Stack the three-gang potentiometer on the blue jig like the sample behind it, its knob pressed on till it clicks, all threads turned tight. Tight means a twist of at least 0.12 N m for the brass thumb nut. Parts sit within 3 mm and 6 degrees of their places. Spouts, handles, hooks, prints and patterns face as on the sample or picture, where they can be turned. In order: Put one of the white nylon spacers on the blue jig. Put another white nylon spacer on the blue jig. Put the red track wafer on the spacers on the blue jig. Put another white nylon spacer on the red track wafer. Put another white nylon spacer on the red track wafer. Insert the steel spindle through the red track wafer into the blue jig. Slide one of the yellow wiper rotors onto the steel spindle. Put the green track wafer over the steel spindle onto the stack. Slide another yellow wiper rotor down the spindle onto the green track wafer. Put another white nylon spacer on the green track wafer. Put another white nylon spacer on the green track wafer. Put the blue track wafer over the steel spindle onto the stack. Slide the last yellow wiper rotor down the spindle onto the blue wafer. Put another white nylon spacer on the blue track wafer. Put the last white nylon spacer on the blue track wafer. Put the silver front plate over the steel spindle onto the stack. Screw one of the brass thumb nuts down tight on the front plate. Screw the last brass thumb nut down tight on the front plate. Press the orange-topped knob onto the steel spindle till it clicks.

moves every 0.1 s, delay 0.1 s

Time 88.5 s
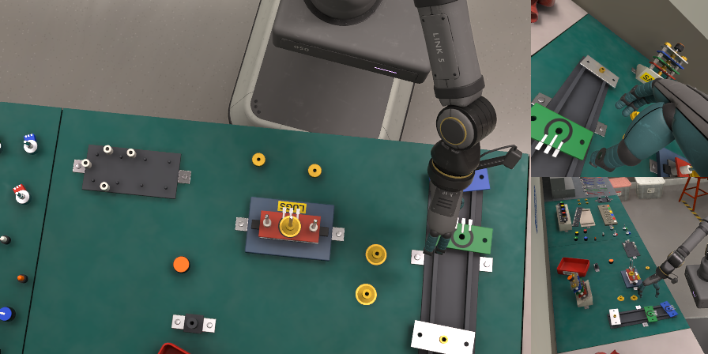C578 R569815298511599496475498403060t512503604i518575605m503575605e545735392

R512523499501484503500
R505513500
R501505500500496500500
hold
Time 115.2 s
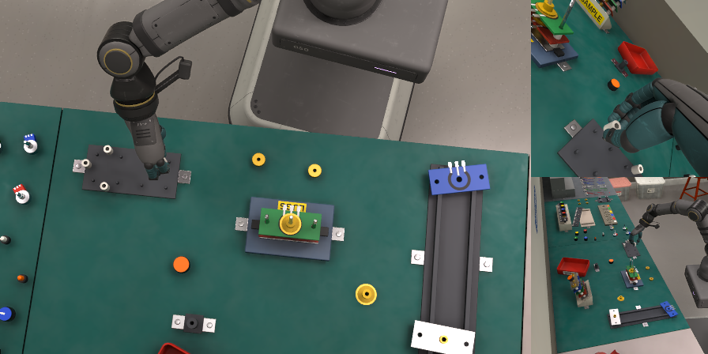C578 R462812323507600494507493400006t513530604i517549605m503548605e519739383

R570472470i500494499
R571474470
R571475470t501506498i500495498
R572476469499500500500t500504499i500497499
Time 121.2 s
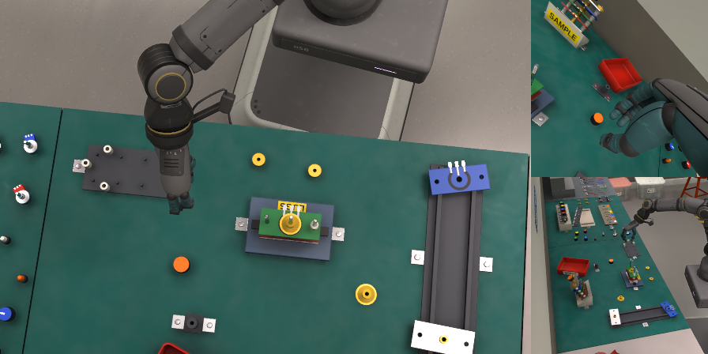C578 R466798310506600494489494401020t513523604i518556606m503556605e524736388

R425524516499508500500
R428531515500508501500
R432537515500508501500
R442543512500507501500
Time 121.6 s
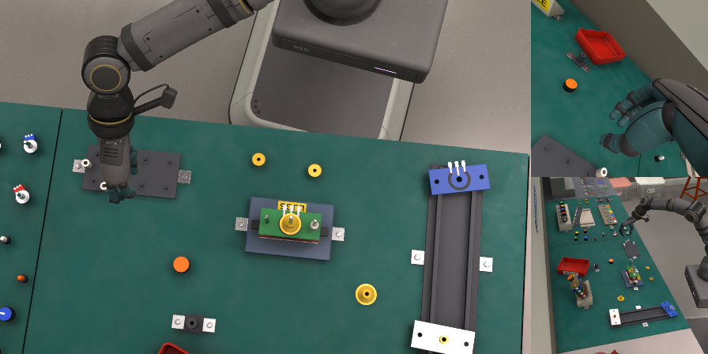C578 R441806316506600493480494402020t513523604i518556606m503556605e511745376

R454547510499507500500
R469545507499506500500e476524487
R481540505499505500500
R490528502
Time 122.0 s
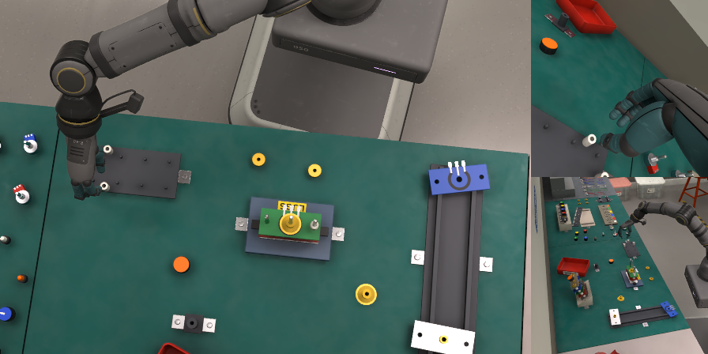C578 R429820318505600492474494404020t513523604i518556606m503556605e502753371

hold
hold
hold
hold
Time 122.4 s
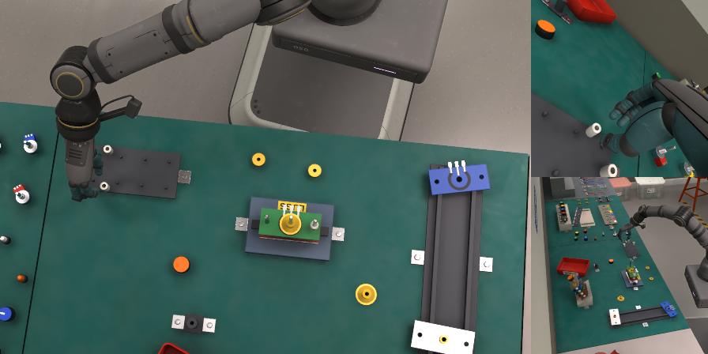C578 R428824319505599491473493404020t513523604i518556606m503556605e501754371

hold
R504503499
R507507498
R508511498
R507513498
R504513499
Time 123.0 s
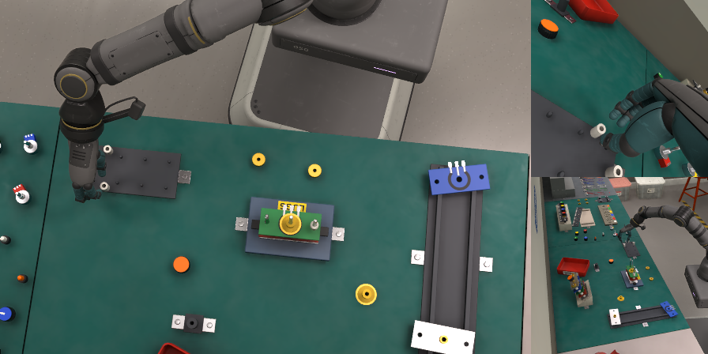C578 R430826318505600491473493404020t513523604i518556606m503556605e502754370

R502513499
R501510500
R500507500
R500504500
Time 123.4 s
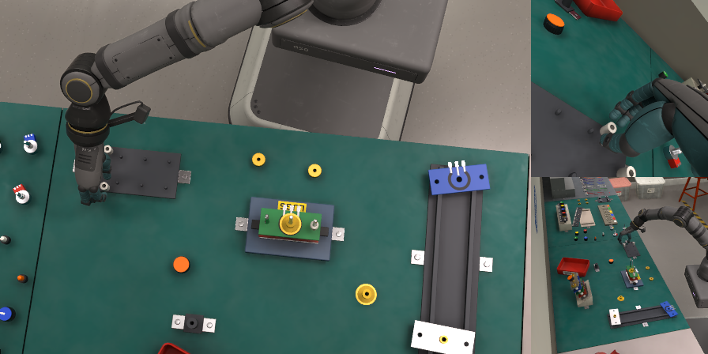C578 R431829318505600491473493404020t513523604i518556606m503556605e501755370

hold
hold
hold
hold
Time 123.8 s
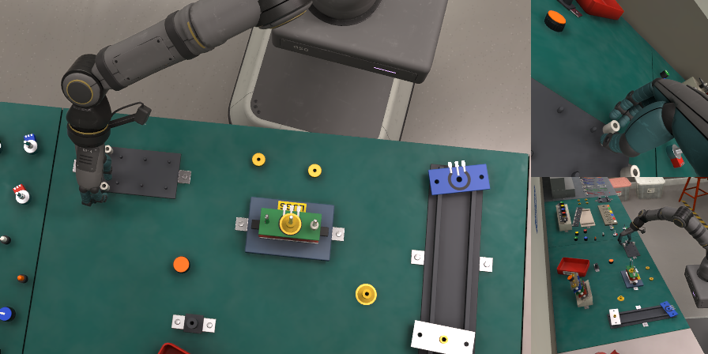C578 R431830318505600491473493404020t513523604i518556606m503556605e501755370

Rt500506500i500493500m500494500
hold
Rm500494500
Rt500504499i500496499m500498499
R500495500t501508498i499494498m500498499
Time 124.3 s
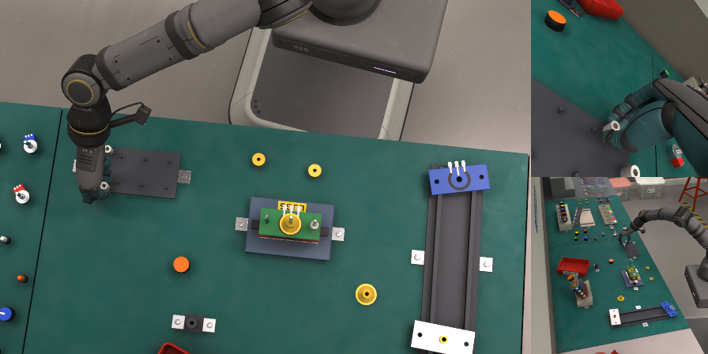C578 R431830318505600491473493404009t513528605i518550606m503550606e501755370

R500487500t501507498i499495498
R507474498t501503499i500497499
R521462495i500497499
R538456491
